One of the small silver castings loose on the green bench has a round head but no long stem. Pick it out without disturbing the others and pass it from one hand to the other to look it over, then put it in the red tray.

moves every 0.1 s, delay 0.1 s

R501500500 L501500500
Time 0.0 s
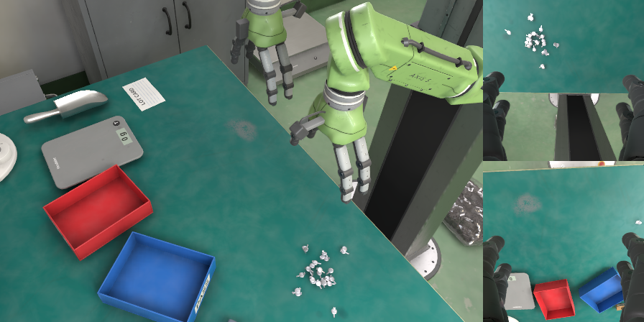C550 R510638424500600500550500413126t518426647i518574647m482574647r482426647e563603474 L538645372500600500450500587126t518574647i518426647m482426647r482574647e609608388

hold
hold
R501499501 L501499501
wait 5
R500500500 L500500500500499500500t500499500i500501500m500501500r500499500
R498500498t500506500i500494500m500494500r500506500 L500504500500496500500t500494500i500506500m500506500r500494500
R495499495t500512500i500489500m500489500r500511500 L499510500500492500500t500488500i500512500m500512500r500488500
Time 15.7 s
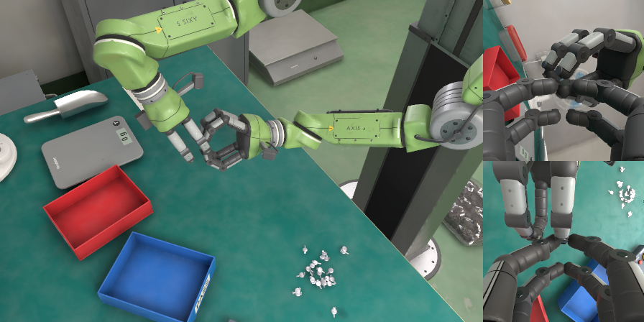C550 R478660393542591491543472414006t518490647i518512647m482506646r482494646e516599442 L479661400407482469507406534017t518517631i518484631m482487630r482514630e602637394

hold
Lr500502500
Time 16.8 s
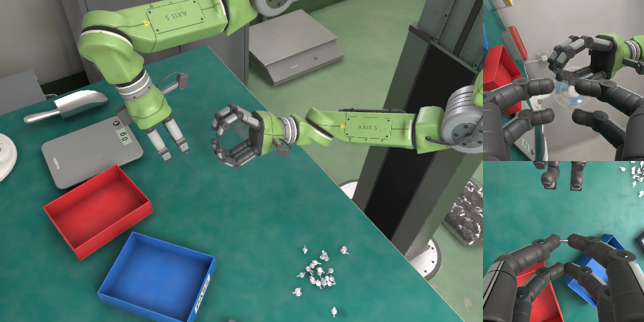C550 R465659392529595490545478413006t518490647i518512647m482506646r482494646e512597441 L487661402407482469507406533020t518518631i518483631m482483631r482517631e607638392

R455506499498503520500 L514472504
R455509500498503520500 L507471502
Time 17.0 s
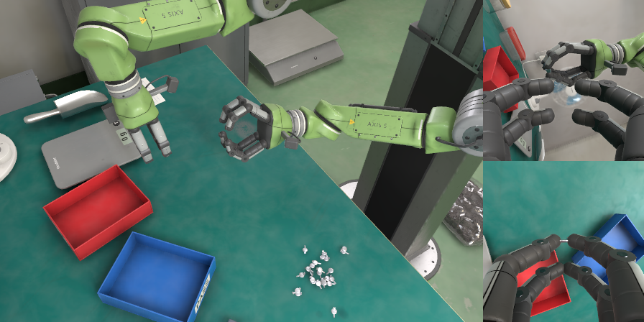C550 R455660392516598489546482413006t518490647i518512647m482506646r482494646e511598440 L491656403407482469506406533020t518518631i518483631m482483631r482518631e612638390

R456512500498503521500 L503474502
R456515499498503521500 L502479501
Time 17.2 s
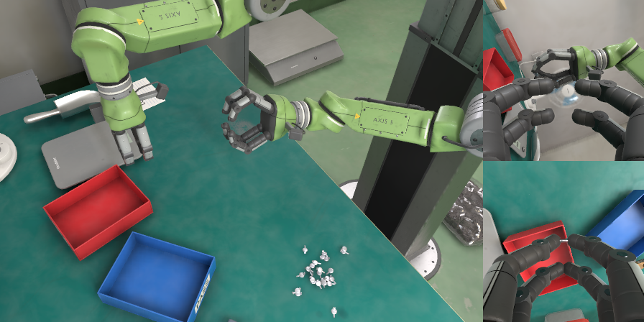C550 R445662391502599487546488412006t518490647i518512647m482506646r482494646e510600440 L492650404407483469506406533020t518518631i518483631m482483631r482518631e615637388

R459519499499503521500 L502485501
R464520499498503521500 L501492500
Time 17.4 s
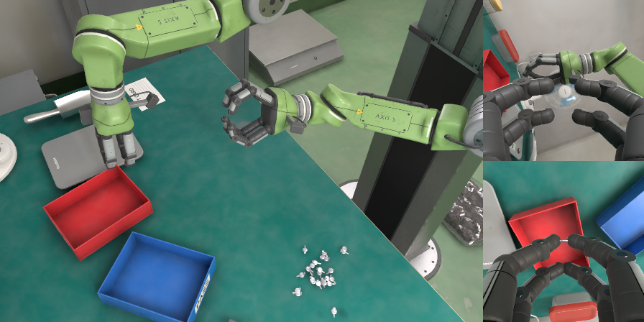C550 R436666391488598486546493411006t518490647i518512647m482506646r482494646e509602441 L492646404407483469506406534020t518518631i518483631m482483631r482518631e616637388

R472522499498502520500
R480521499498502517500
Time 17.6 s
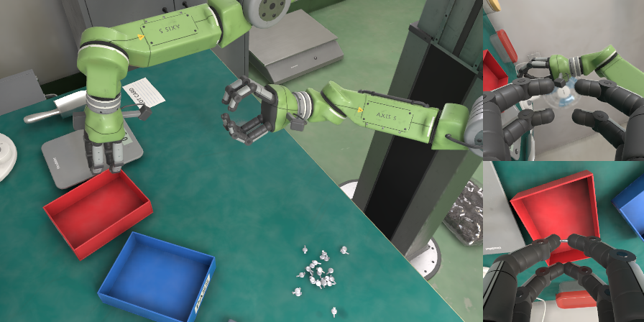C550 R428670391475596486545499410006t518490647i518512647m482506646r482494646e509604441 L492645404407482469507406534020t518518631i518483631m482483631r482518631e616637387

R488518499499502513500
R496511499499501508500
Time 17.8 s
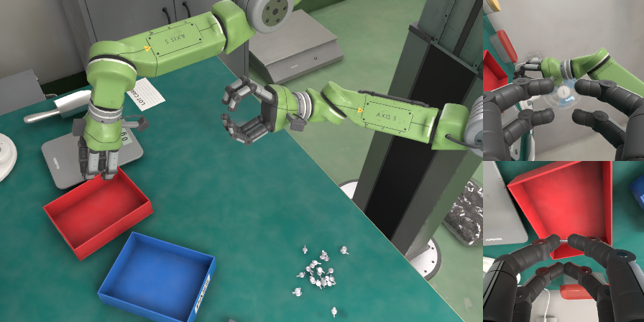C550 R424674391465592485543502410006t518490647i518512647m482506646r482494646e511607441 L492645404407482469507406534020t518518631i518483631m482483631r482518631e616637388

R500505500
hold
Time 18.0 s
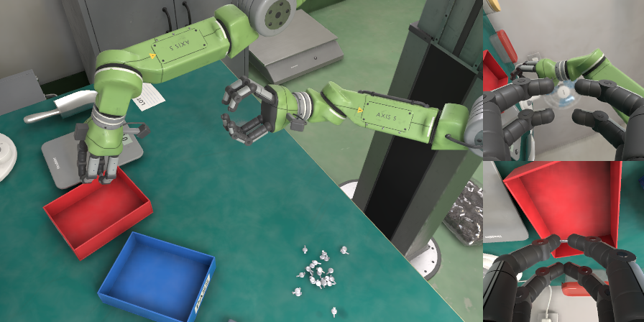C550 R423676390461591485543504410006t518490647i518512647m482506646r482494646e512609441 L492645404407482469507406534020t518518631i518483631m482483631r482518631e616637388

R501499500500500501500
hold
